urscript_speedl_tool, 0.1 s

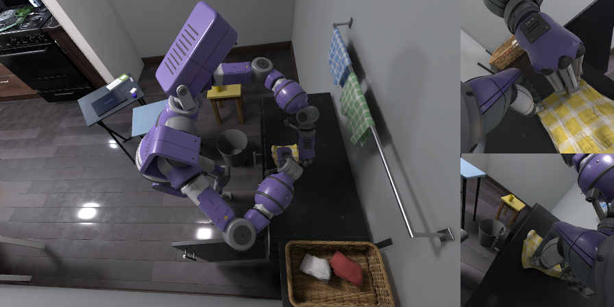R 101 910 496, 1 99 15, 4 -15 99, 0, tips 14 36 125, 17 50 125, 3 50 126, -13 47 122. L 192 911 492, -1 100 0, 4 0 100, 0, tips 15 -38 124, 19 -52 126, 5 -52 126, -12 -47 122. Base. Camera 1750, -13 84 52, 99 15 0

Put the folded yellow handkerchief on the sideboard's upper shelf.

speedl(in_tool([0.012, 0.021, -0.031, 0.00, 0.00, 0.00]), a=5) # right
rq_move(255) # right
set_thumb([0.000, 0.000, 0.000]) # right
set_index([0.000, 0.000, 0.000]) # right
set_middle([0.000, 0.000, 0.000]) # right
set_ring([0.000, 0.000, 0.000]) # right
speedl(in_tool([-0.005, 0.015, -0.031, 0.00, 0.00, 0.00]), a=5) # left
rq_move(255) # left
set_thumb([0.000, 0.000, 0.000]) # left
set_index([0.000, 0.000, 0.000]) # left
set_middle([0.000, 0.000, 0.000]) # left
set_ring([0.000, 0.000, 0.000]) # left
set_base([0.000, 0.000, 0.00])
